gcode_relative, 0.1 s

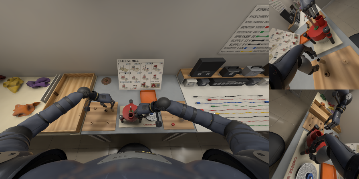R 352 -49 987, 1 0 -100, 16 99 0, 26, tips 17 28 123, 24 69 125, 6 70 125, -10 43 56, -22 42 51. L 442 201 962, 0 0 -100, -18 98 0, 29, tips 15 -24 124, 24 -69 125, 7 -69 125, -10 -40 66, -21 -39 60. Base. Head 0 54. Camera 123 0 1626, 58 0 -81, 0 -100 0

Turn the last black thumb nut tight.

T1 G91 G1 X0.0 Y0.0 Z0.0 A-0.2 B-0.1 C11.6 S25.0
T2 G91 G1 X0.0 Y0.0 Z0.0 A0.0 B0.0 C0.0 S29.5
